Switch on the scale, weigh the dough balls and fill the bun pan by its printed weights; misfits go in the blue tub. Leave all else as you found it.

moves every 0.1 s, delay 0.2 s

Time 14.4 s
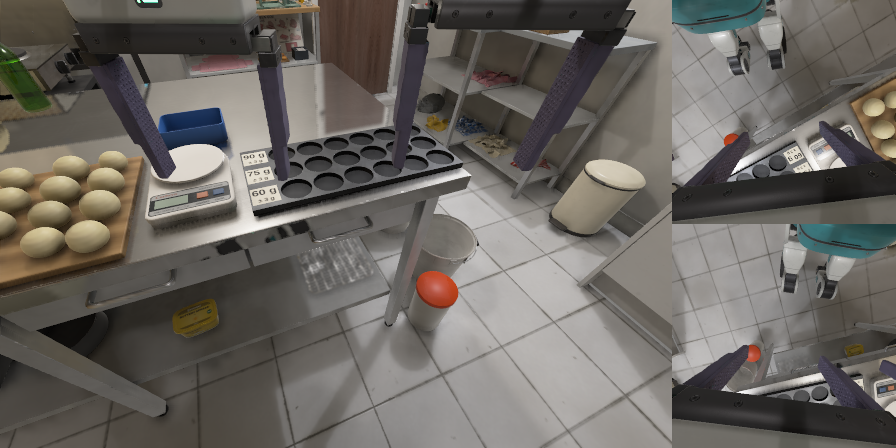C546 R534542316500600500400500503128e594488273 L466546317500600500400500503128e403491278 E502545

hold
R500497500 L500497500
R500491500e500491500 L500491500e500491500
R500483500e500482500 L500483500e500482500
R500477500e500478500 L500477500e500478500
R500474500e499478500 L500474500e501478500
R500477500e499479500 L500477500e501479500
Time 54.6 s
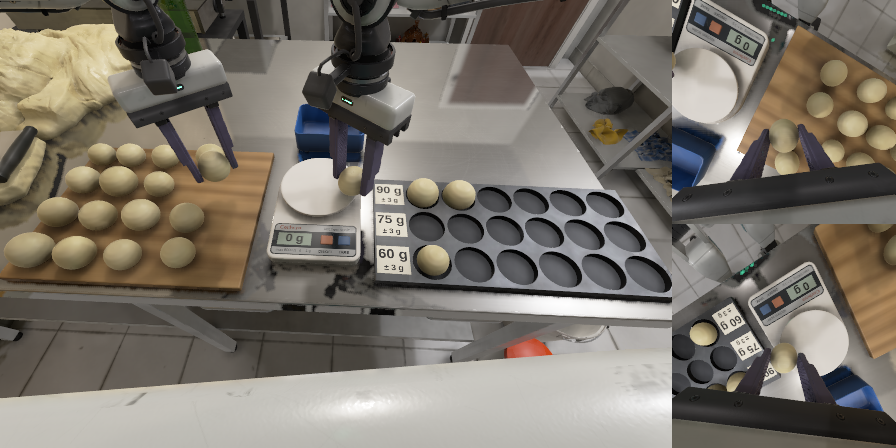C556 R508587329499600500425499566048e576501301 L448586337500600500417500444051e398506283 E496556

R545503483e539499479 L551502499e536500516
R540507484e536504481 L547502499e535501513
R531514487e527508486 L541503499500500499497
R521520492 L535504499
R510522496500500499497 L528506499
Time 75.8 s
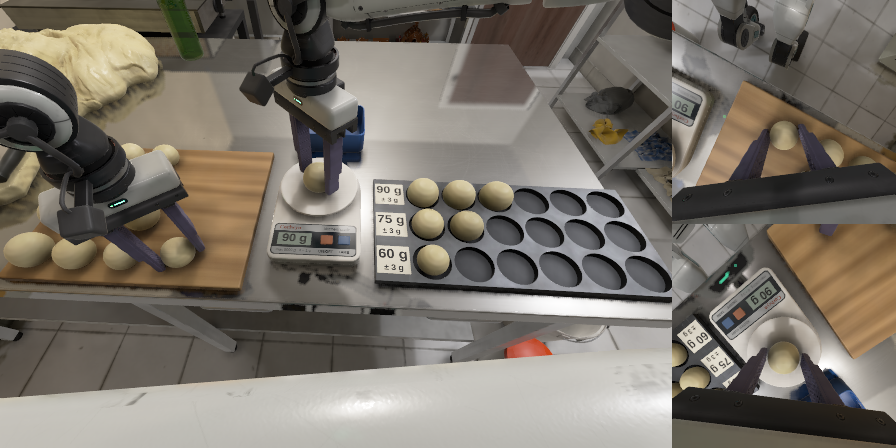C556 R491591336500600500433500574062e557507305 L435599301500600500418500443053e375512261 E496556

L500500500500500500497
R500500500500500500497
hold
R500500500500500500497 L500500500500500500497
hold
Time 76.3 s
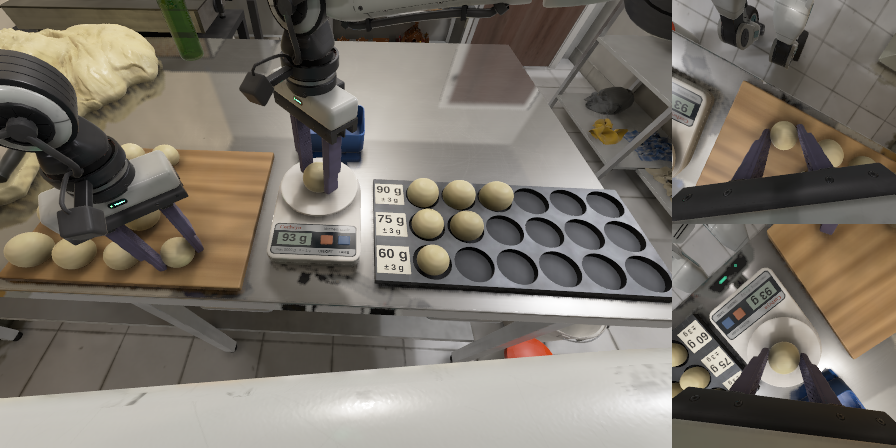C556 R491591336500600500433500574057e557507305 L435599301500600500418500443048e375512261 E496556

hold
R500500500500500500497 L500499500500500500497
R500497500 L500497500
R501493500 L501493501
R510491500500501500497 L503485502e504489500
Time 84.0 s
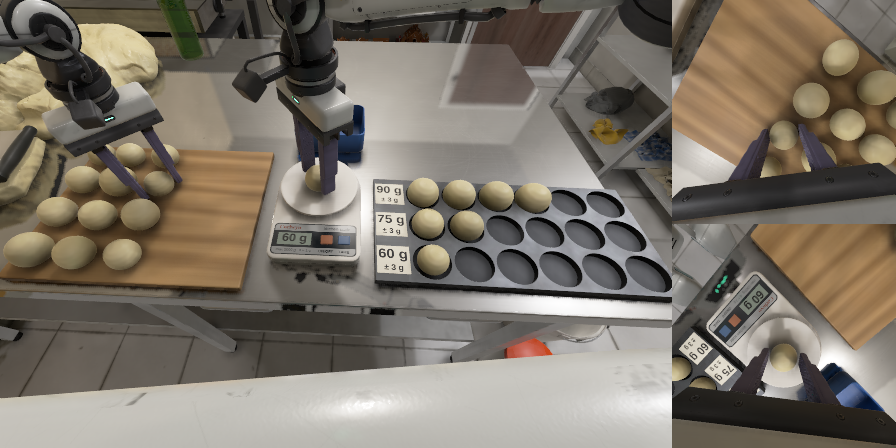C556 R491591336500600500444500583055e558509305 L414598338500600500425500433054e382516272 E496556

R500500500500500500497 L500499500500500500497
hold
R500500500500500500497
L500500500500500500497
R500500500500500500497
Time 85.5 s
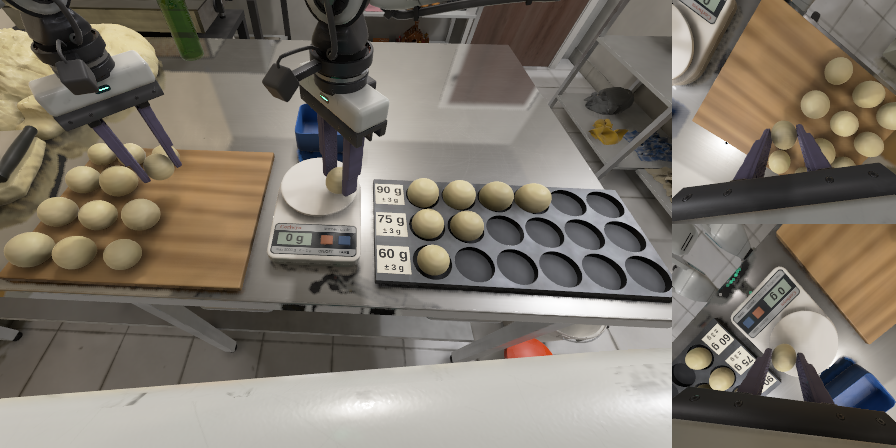C556 R502586330500600501442499581045e568503303 L422586338500600500425500433045e384510273 E496556

R544500474499497499500e544497482 L552501498e525495519
R544500474499497499500e543499479 L551502498e527497519
R544500475499498499500e543502476 L551503498e529497519
R545500475499498500500e543504473 L552503499e532498518
R545499474499497499497 L552502498500500499497e533499517
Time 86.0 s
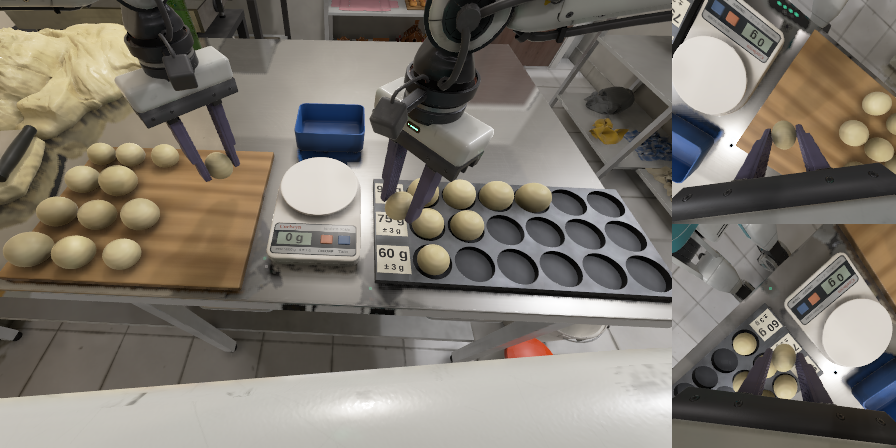C556 R527586315499600501438499578043e594501294 L450586337499600500425499433043e398506283 E496556

R543501475499497499500 L549502498e534499515
R539505477499498499500 L546502498
R533511481499498499500 L542502499
R524518486 L537503499
R515522492500499499500 L530504499
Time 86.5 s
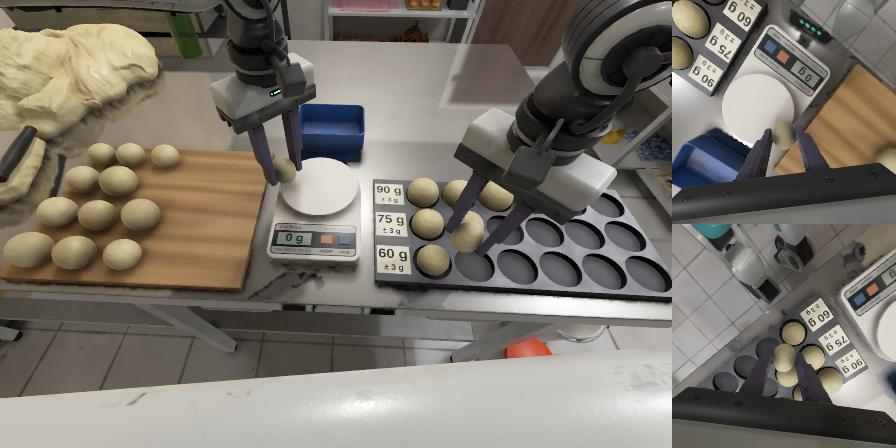C556 R548587303499600500434499576042e617506276 L475587336499600500425499433042e417506292 E496556

R507521497 L523506500
R501517499 L515507500
R500512500 L506508500
R500507500 L501506500
hold
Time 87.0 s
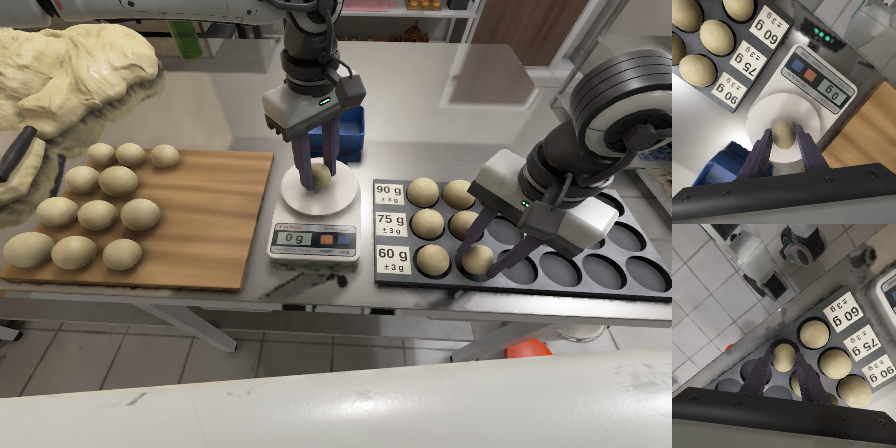C556 R555598299500600500433500574042e623513272 L491591336500600500425500433042e429508296 E496556

hold
hold
R500499500500500500519 L500500500500500500525
hold
R500500500
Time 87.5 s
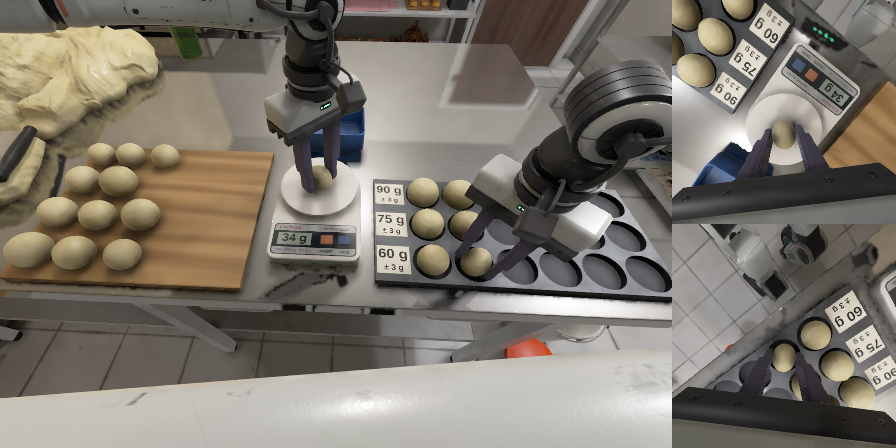C556 R555599299500600500433500574042e623514272 L491592336500600500425500433042e429509296 E496556

hold
hold
hold
R500496500 L500496500
R500489500 L500489500
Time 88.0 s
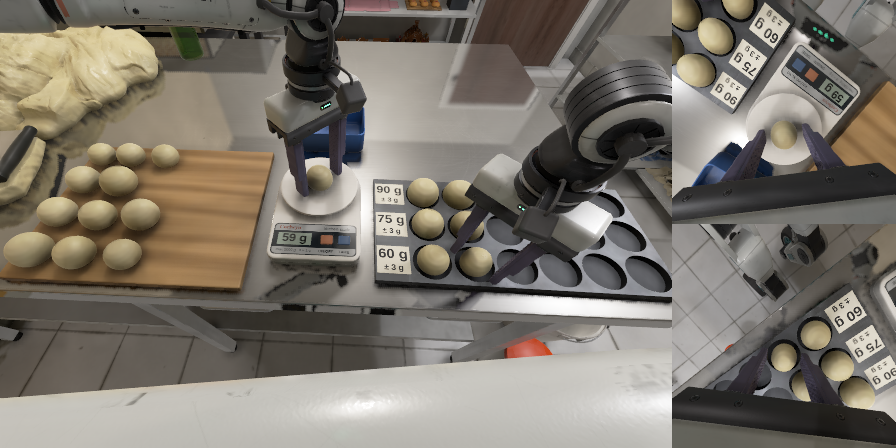C556 R555599299500600500433500574061e623514272 L491592336500600500426500433067e429509296 E496556

R497482501 L497480499
R494475504e495486501 L493473499
R485473510e486480510 L481475496
R473477516 L464486493e468488488
R463484521 L452496491e458492485
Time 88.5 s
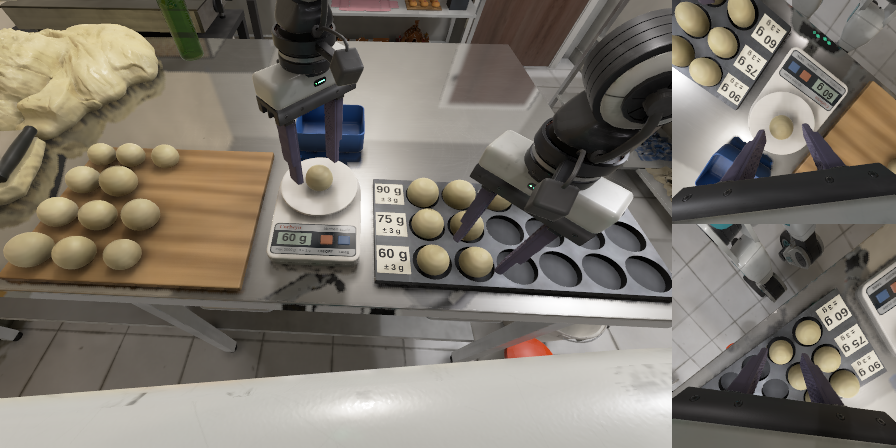C556 R553590300500600501433499574061e622511272 L488582336500600501425500433067e428506295 E496556

R459491523 L449501490e456497483
R458495524 L449502490
R458495525 L450502490
R458495525 L449502490
R458496525 L449503489
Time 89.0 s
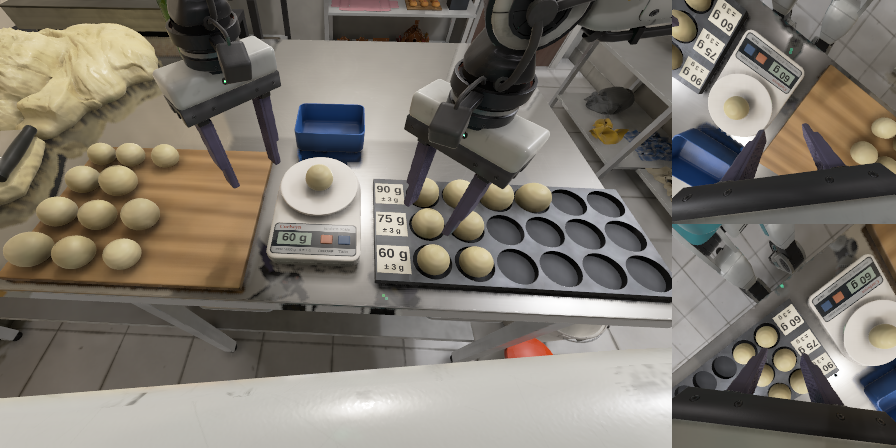C556 R532583312501600500433501574061e603501287 L462580330500600501425501433067e405502285 E496556

R458496525e458497518 L449503489e466505473
R458495525e458498515 L449502490e469505472
R460495524e459502513 L450502490e471508472
R462496523e461504511 L452503490e474510472
R467498521e465506508 L458503491e479509475
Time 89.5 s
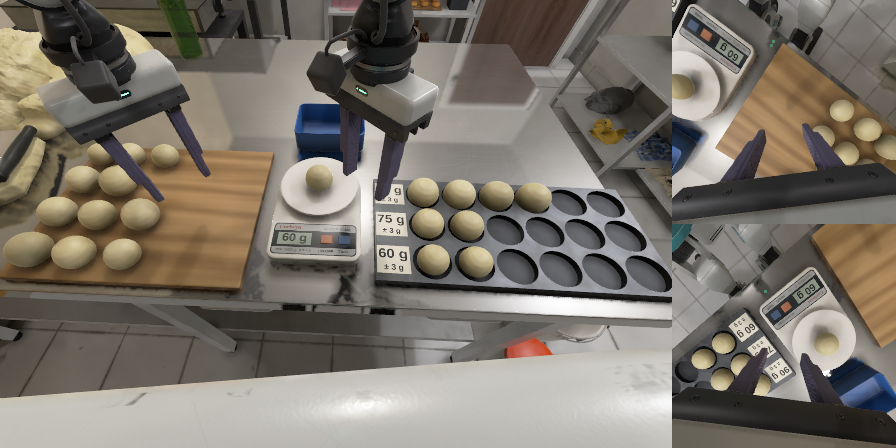C556 R508580326501600500433501574061e579499299 L434582324500600501425501433067e384506271 E496556

R472499518e470506505 L465505493
R479502513 L474508495
R486504509 L484509497
R492504506 L492508498
hold
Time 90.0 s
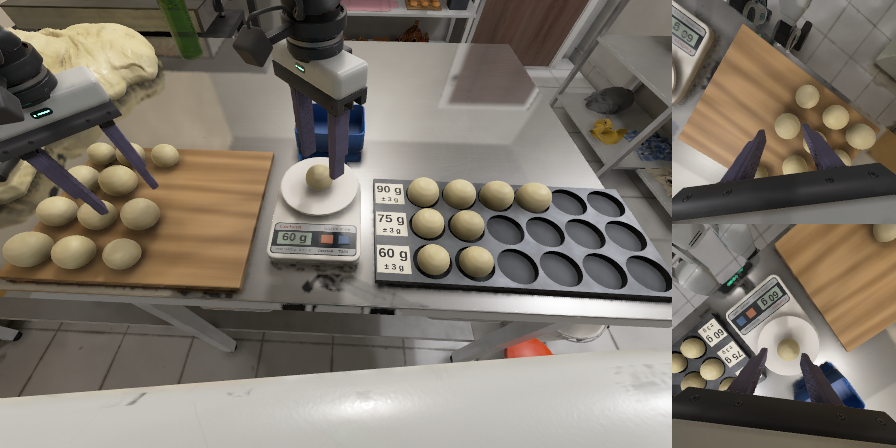C556 R492580335500600500433501574061e560502303 L414585320500600500425501433067e373511258 E496556

L500501500
hold
hold
R500508500500500500497 L500510500500500500497
R500515500 L501519500
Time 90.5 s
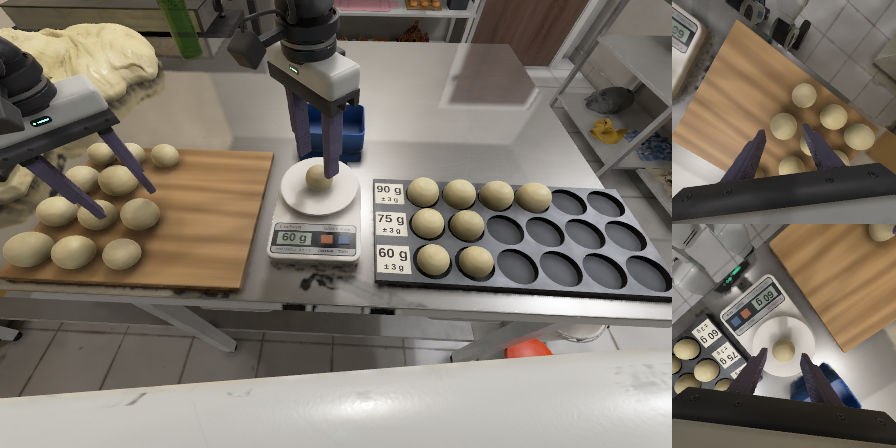C556 R491581336500600500433500574061e558504304 L413586320500600500425500433067e373512257 E496556

R500518500 L500522500
R500517500500500500497 L500520500500500500497
R501513500 L500516500
R500508500 L501511500
R500504500 L500506500
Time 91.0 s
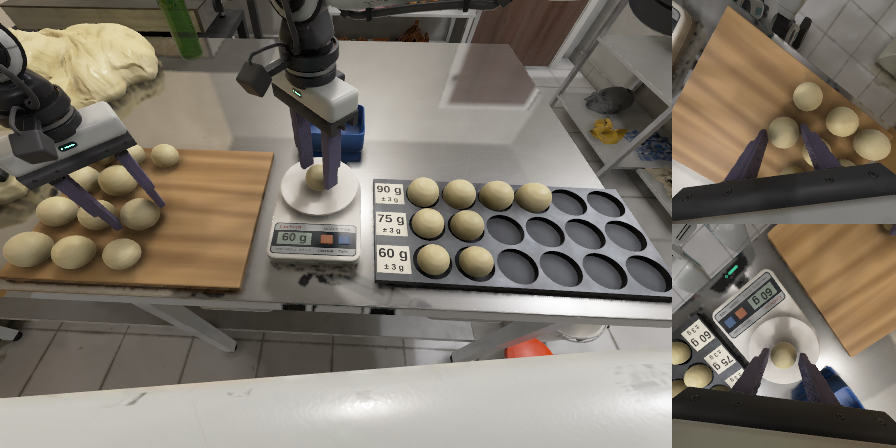C556 R491589336500600500433500574055e558507305 L413596320500600500425500433061e372515258 E496556

L500502500
hold
hold
R500500500500500500497 L500500500500500500497
hold
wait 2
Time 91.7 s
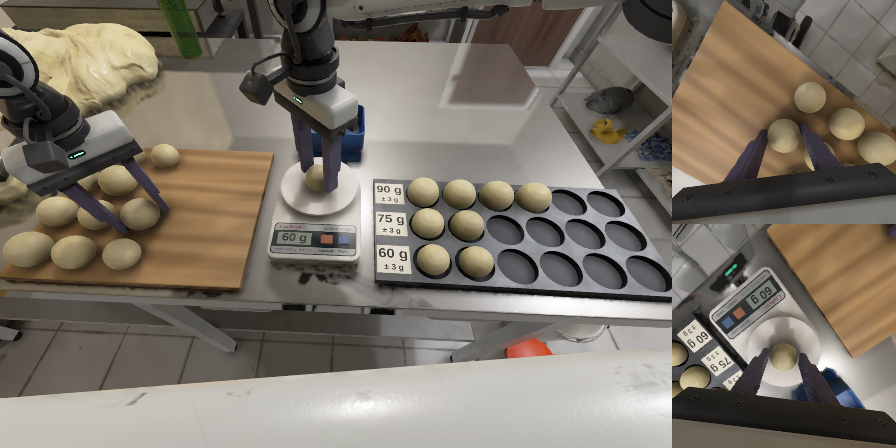C556 R491590336500600500433500574055e558508305 L413598320500600500425500433061e372516259 E496556

R500500500500500500497 L500500500500500500497
hold
R500500500500500500497
L500500500500500500497
hold
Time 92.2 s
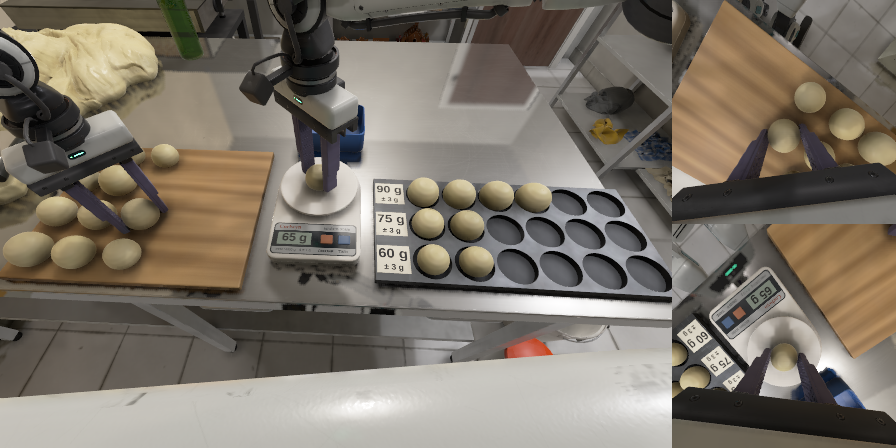C556 R491590336500600500433500574049e558508305 L413598320500600500425500433056e372516259 E496556

R500500500500500500497
L500500500500500500497
hold
R500499500500500500497 L500499500
R500496500 L500496500500500500497
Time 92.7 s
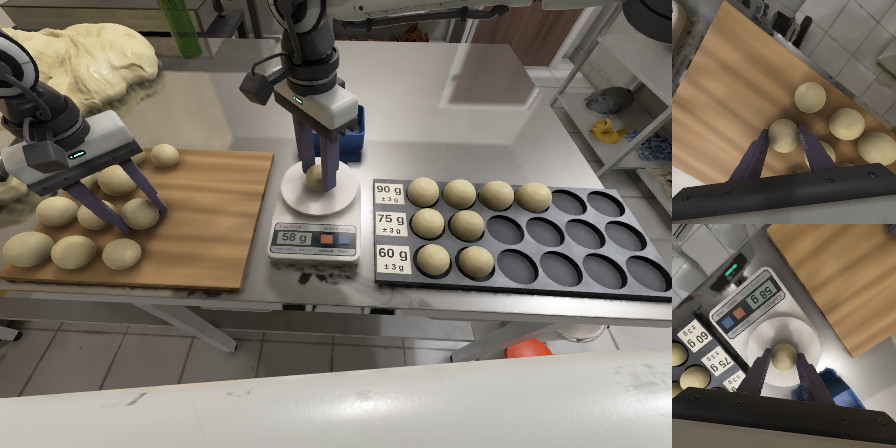C556 R491590336500600500433500574046e558508305 L413598320500600500425500433053e372516259 E496556

R501493500 L500492500
R509491496 L502484501
R519491491500500500497 L507476502e504488502
R530494486 L521475504500500500497e510484510
R539497481 L534479507e516485519
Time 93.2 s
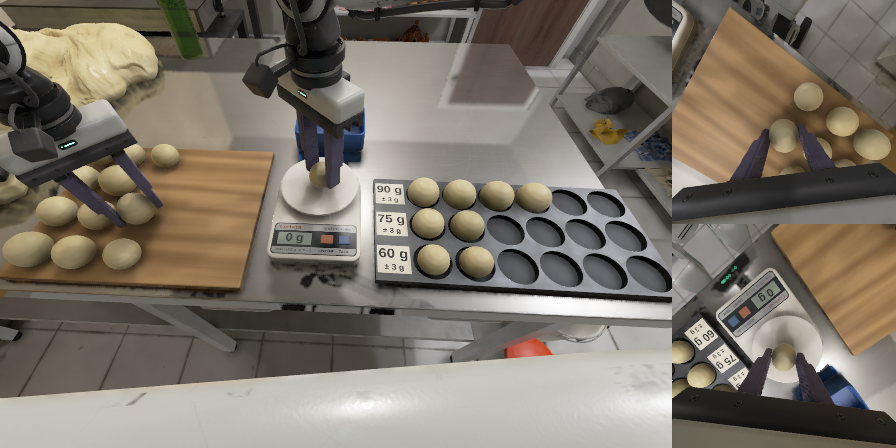C556 R494587335500600500433500574044e560506305 L414593320500600500425500433051e373515258 E496556

R545499479 L544488509e522487526
R547500478 L550497510e528488531
R548500477499500500497 L552501511
R548499477e546497478 L551501511500500500497
R548499478e544499475 L551501510
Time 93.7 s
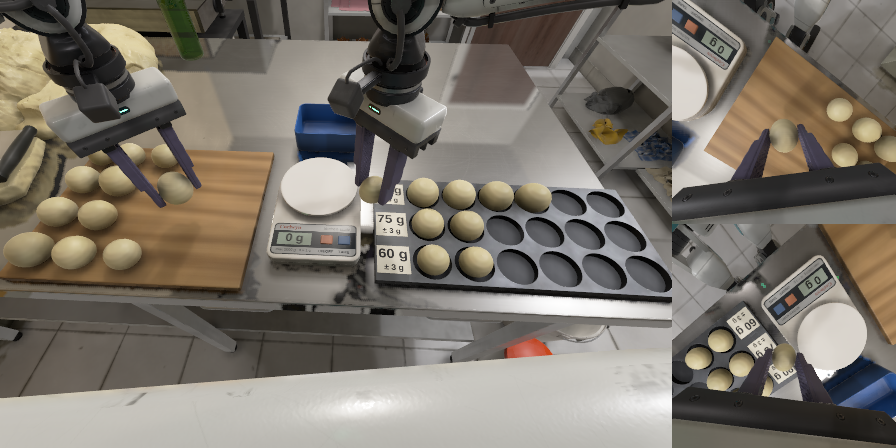C556 R517586324500600501433499574043e583502299 L436586324499600500425499433049e383507270 E496556

R548500477e543503472 L551501510
R548500477 L551502510501500499500
R548499478 L551502510
R548500477 L548501510
R547500478 L545501510
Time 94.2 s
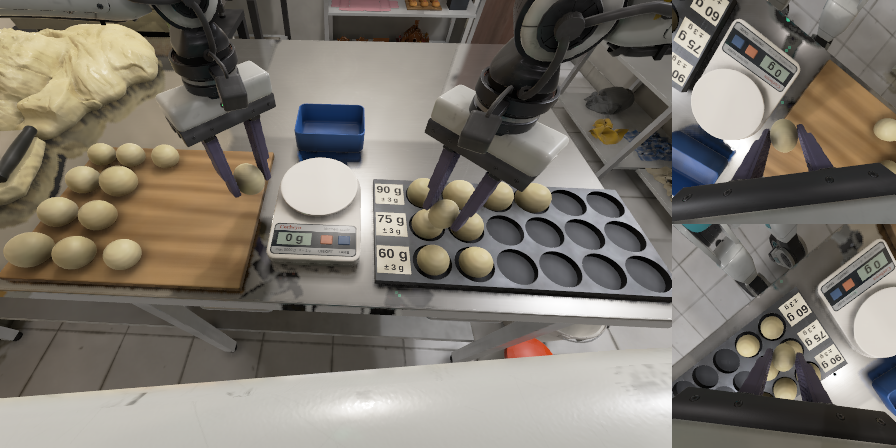C556 R543586312499600501433499574042e609503284 L464587330499600500426499433048e403505286 E496556

R545502479 L539502508
R542507480 L533503507e529502508
R533514484 L526505506e525502506
R523520489 L520506504
R513522495 L511507503
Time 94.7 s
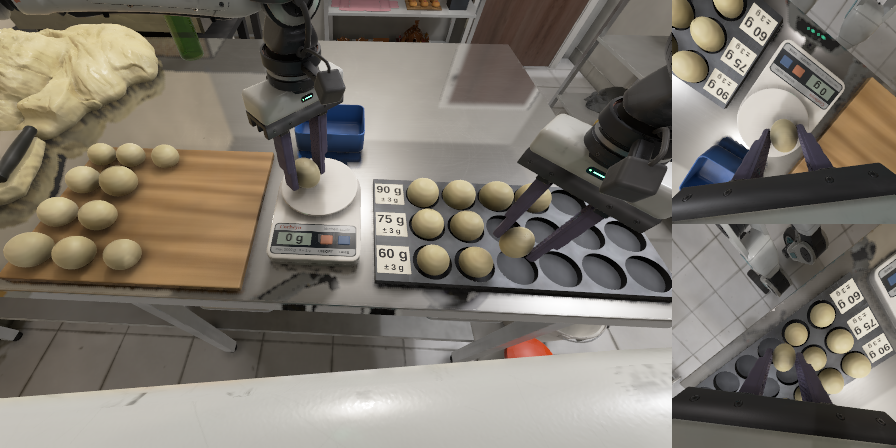C556 R567588300499600501433499574042e630517261 L486589335499600500426499433048e424507294 E496556

R505521498 L503507501
R501515500
R500510500 L499501500
R500505500
hold
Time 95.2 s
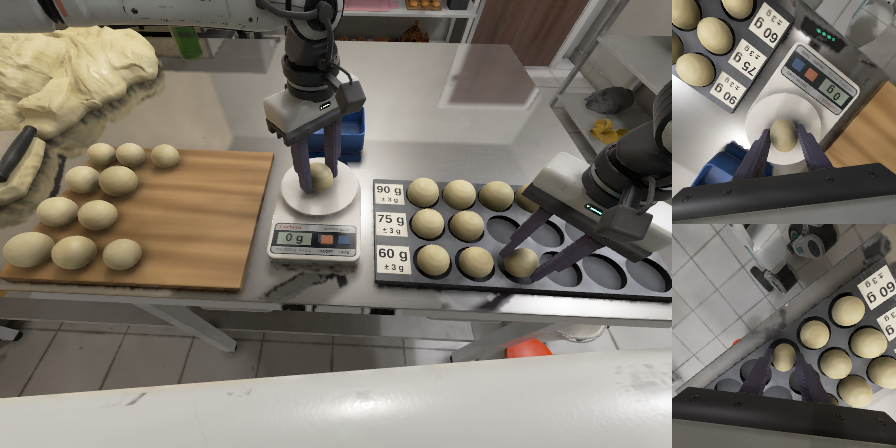C556 R572598298500600500433500574042e633524254 L491592336500600500426500433048e429509296 E496556

hold
R500500500500500500526 L500500500500500500516
hold
hold
hold
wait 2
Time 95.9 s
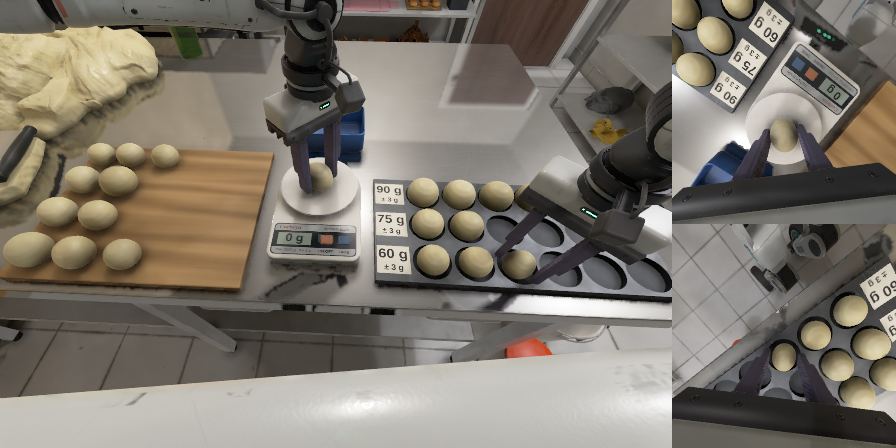C556 R572599298500600500433500574050e633524255 L490592336500600500426500433048e429509296 E496556

R500498500 L500499500
R500492500 L500493500
R499485501 L500485500
R495477502 L498476499
R488472506 L493472497
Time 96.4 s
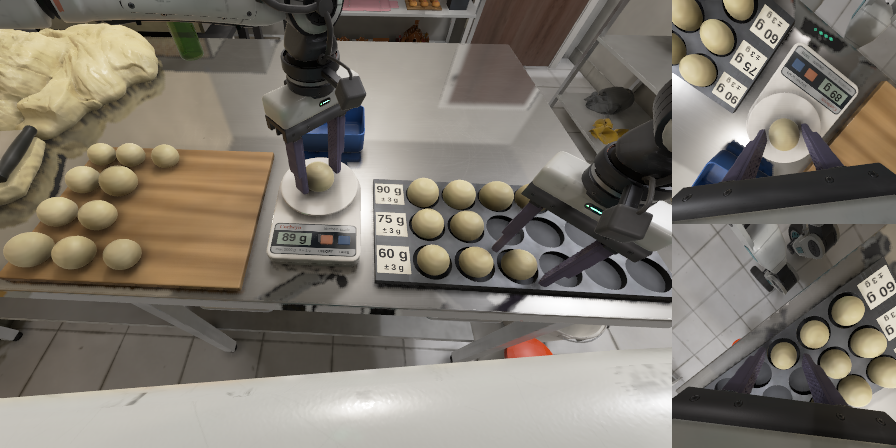C556 R572597298500600500433500574068e633524255 L491589336500600500426500433064e429509296 E496556

R475475512 L479478490
R463482517 L464488484
R456489520 L456496481e457491483
R454493521 L454501480e456495481
R454495522 L455503479e457499479
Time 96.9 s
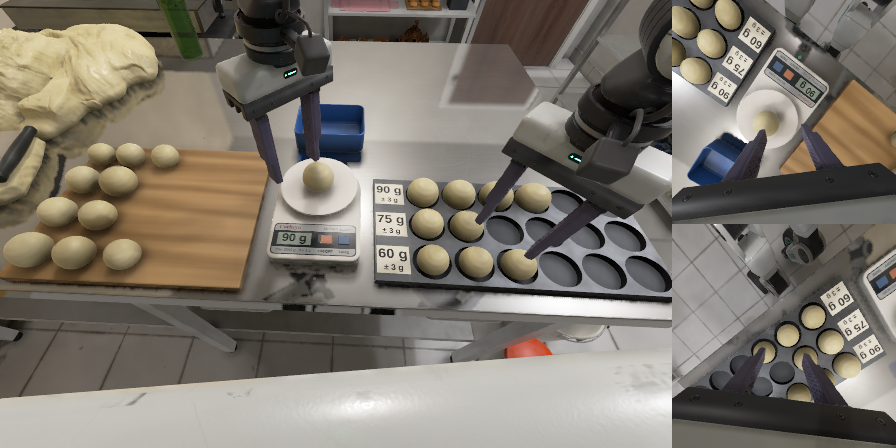C556 R561585303500600500433500574068e626514266 L482579332500600501426500433064e419503291 E496556

R454496522 L455504479e459501477
R454495522 L454504480e461503475
R454495523 L454503480
R454496522 L454503479
R455496522e457494521 L455503479
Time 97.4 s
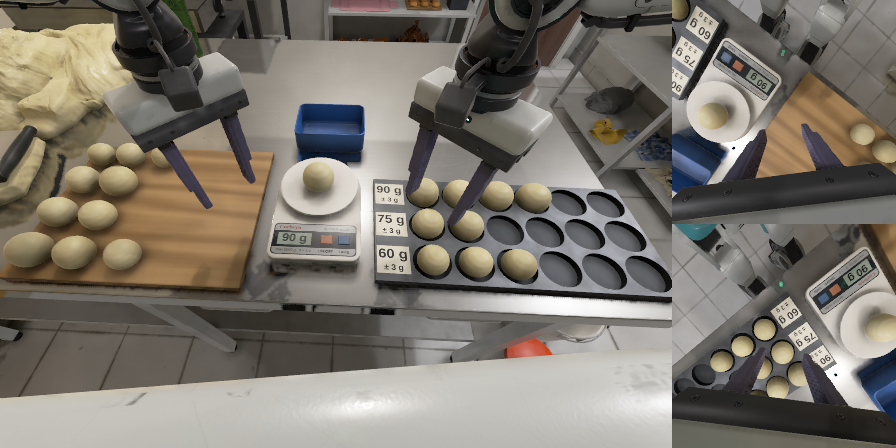C556 R533582316500600499433501574068e604503288 L454581319500600501426501433064e395502278 E496556

R455495522 L455503480
R455495522 L455503480
R456496521 L456503480e474514463
R459496520 L460504482e479514465
R466498517 L466506485e484516471
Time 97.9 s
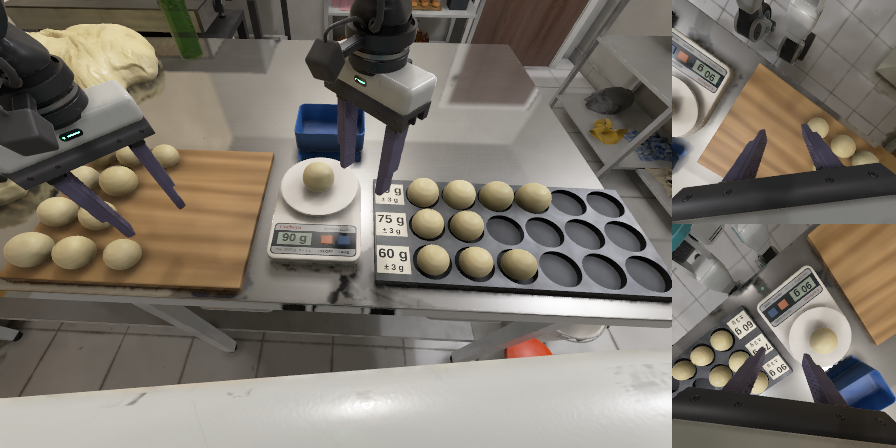C556 R507579328500600499433501574068e579501300 L429582308501600501425501433064e375509259 E496556

R473500515 L473507488e489515478
R481503511 L483508492e493509485
R488505507 L491509495
R495503504 L496506498
hold
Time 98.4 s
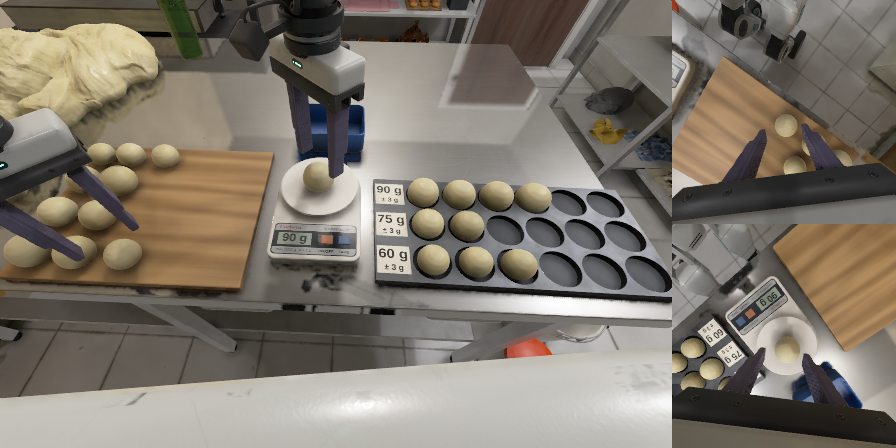C556 R492579336500600499433501574068e560504304 L414586301500600500425501433064e366517243 E496556

R500500500
hold
R500501500500500500497 L500502501500500500497
R500508501 L500509500
R500517501 L500517500
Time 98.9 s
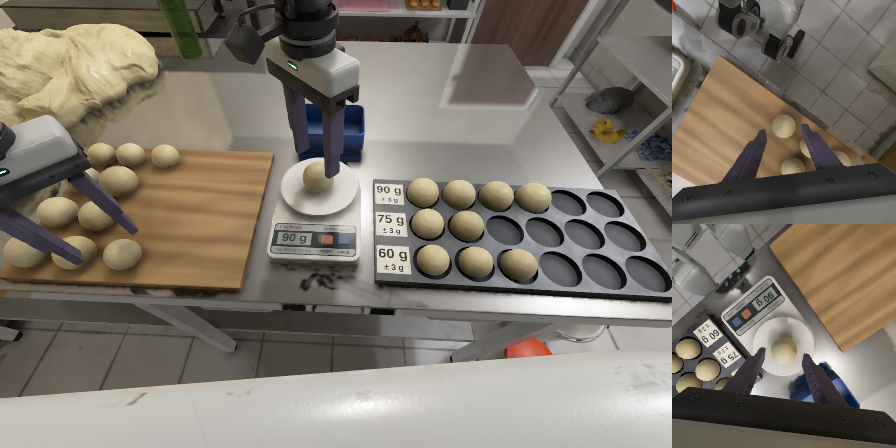C556 R491580336500600500433500574068e558504304 L413587300500600500425500433064e366517242 E496556

R500520501 L500521500
R500519501501500500497 L500520500500500500497
R500515500 L500515500
R500510499 L500510500500500500497
L500505500
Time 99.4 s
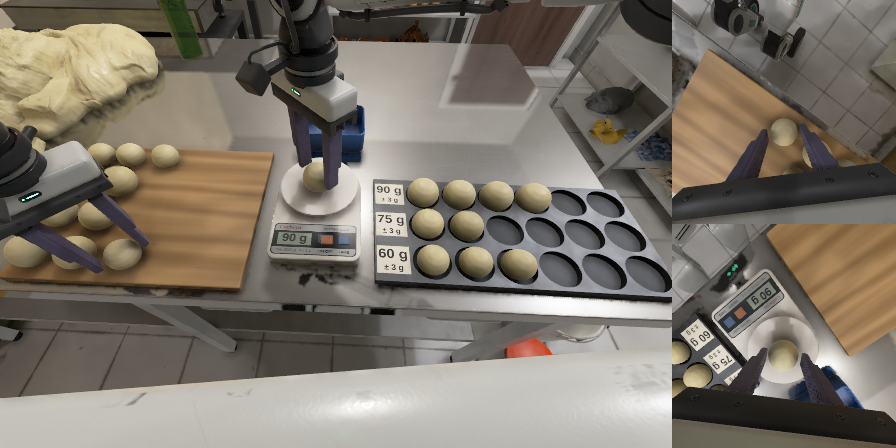C556 R491589336500600500433500574062e558508305 L413597300500600500425500433058e366520243 E496556

R500501500
hold
hold
R500500500500500500497 L500500500500500500497
hold
L500500500500500500497
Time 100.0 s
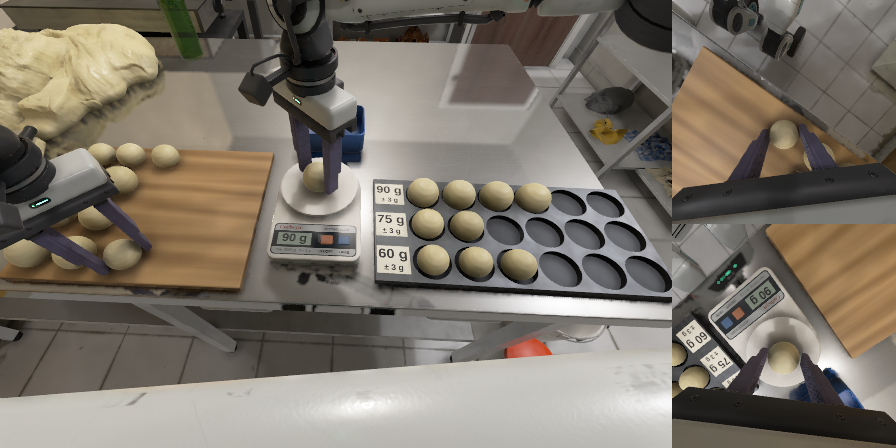C556 R491590336500600500433500574062e558509306 L413599300500600500425500433055e366520244 E496556

hold
L500500500500500500497
R500500500500500500497
hold
R500500500500500500497 L500500499500500500497
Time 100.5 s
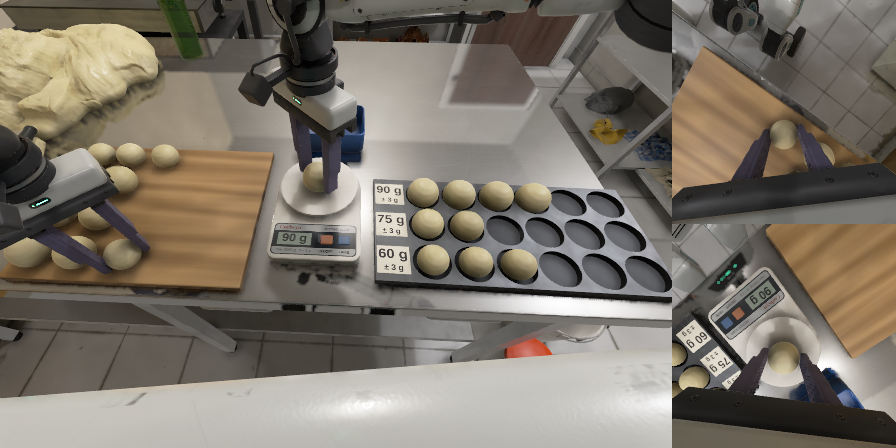C556 R491590336500600500433500574057e558509306 L413599300500600500425500433048e366520244 E496556

hold
L500500500
R500498500500500500497 L500498500
R500495500 L500496500500500500497
R506492500 L501489501
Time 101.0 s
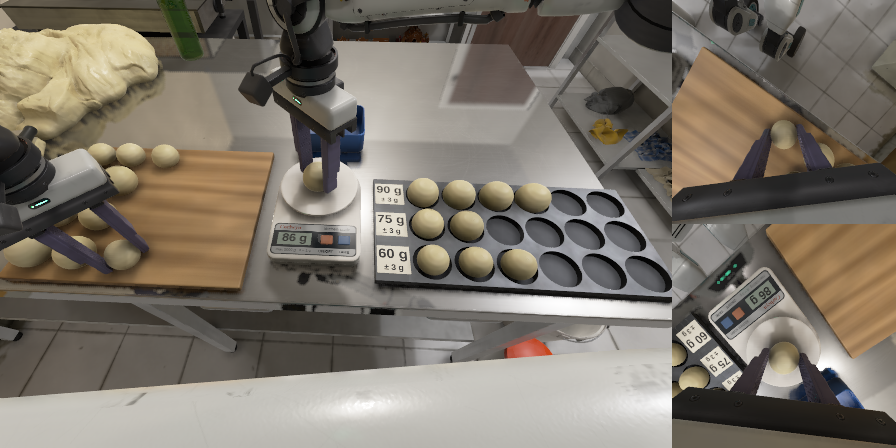C556 R491590336500600500433500574055e558509306 L413599300500600500425500433046e366521244 E496556

R516490500500501500497 L503481501
R529491499 L511476505
R541495498500501500500e538491493 L522476510500500500497e511480520
R549499497499502500500e543493491 L533482515
R552499497499502500497e546497488 L541491519
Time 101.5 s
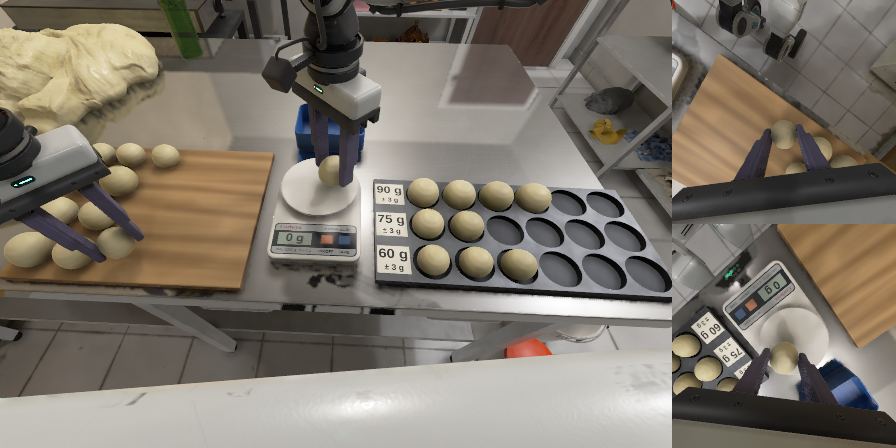C556 R500586336500600501434499575052e565507305 L417590302500600500425500433044e366518245 E496556

R553500498e546499485 L545498521
R554500497500502499500 L546501520
R554499497 L546501521500500499497
R554499497499502500500 L546501521
R553500497499502500497 L546501521
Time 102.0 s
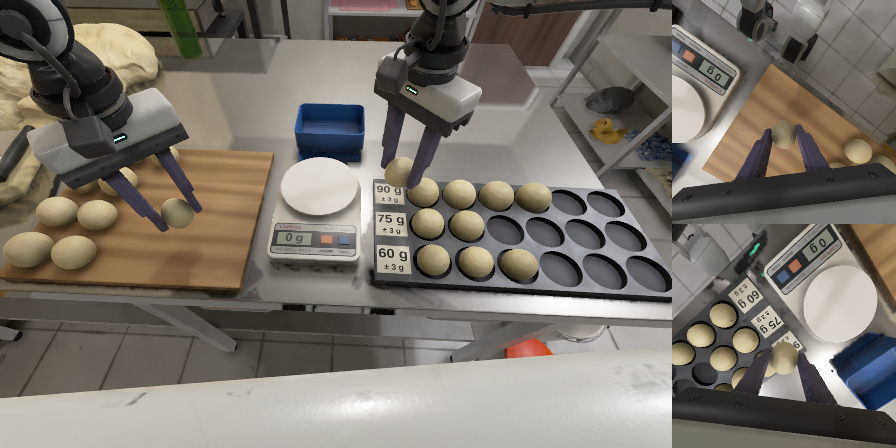C556 R526586335500600501436499577050e591505297 L438586312499600500425499433043e380507266 E496556

R553500497499502499500e534505475 L546501520e538495530
R553499497e531505474 L545502520e540496527
R554499498500502499500e530508473 L545502521e541500524
R554500498e528510472 L543501520
R553499497500502500500e524510473 L540501519
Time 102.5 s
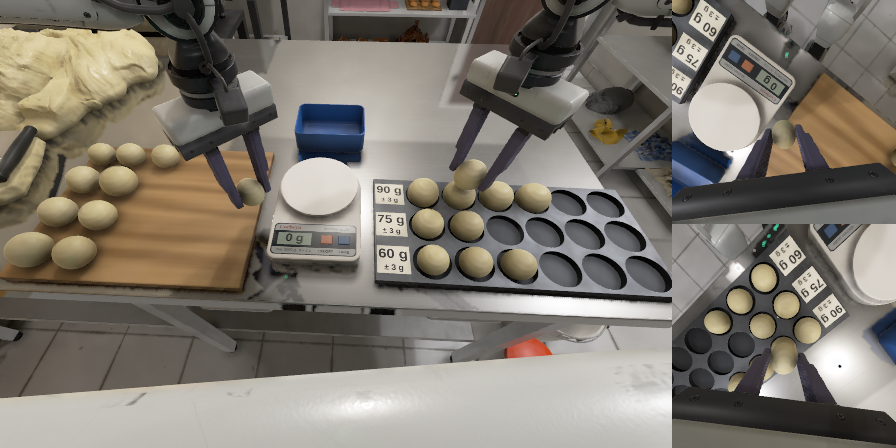C556 R556586333499600500439500579049e612509284 L463587323500600499426499433041e402505284 E496556

R553499497 L536502517
R553500497500502499500 L531502514
R552501498500502499497 L525503512
R550503497499502499500 L520506509
R543508498 L513507506
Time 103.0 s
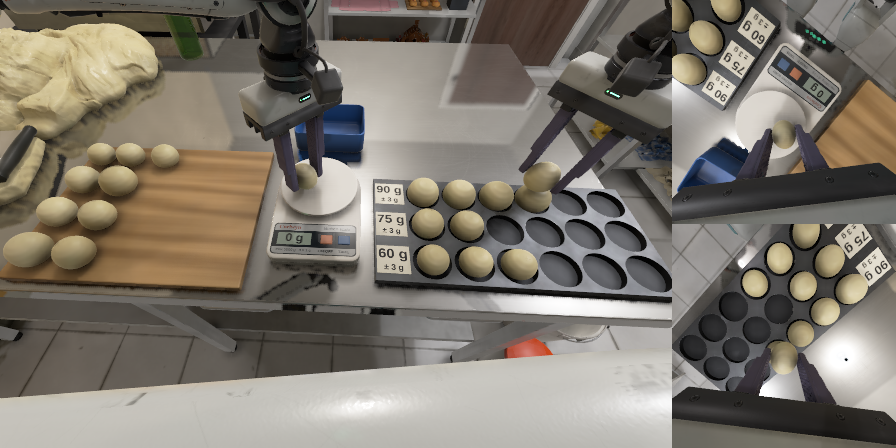C556 R586586332499600501442499581049e626515268 L484588333500600499426499433041e423507294 E496556

R532517499500501499500 L505507503
R520521499 L500506501
R509522499
R503519500
R500514500
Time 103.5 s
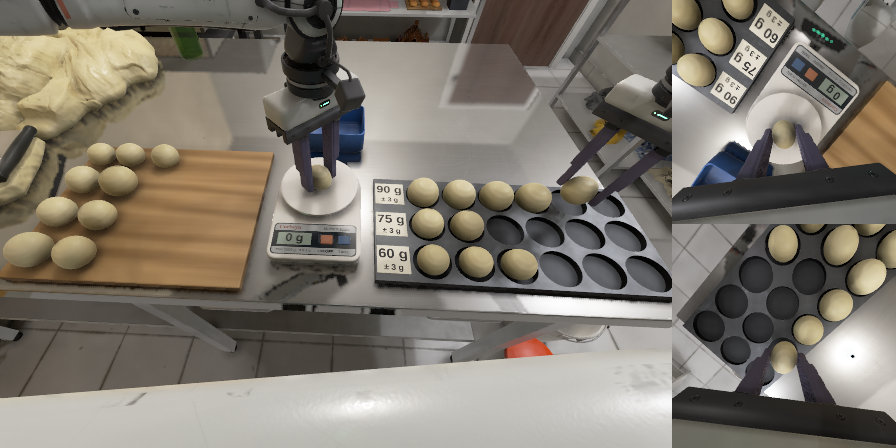C556 R607593331500600500443500582048e631522260 L491591336500600500425500433041e429510296 E496556

R499507500
hold
hold
R500500501500500500517 L500500500500500500519
hold
R500500500
